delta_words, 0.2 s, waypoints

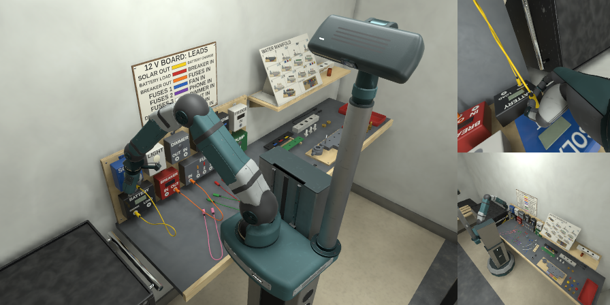R -378 891 1035, -1 72 70, -48 61 -63, 3, tips 18 34 107, 18 58 108, 7 46 62. Base. Camera 1951, 0 57 82, 100 0 0

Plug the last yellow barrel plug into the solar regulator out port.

R right 0 tipaway 0 close 3t500508496i501494497m500500500 B500500500
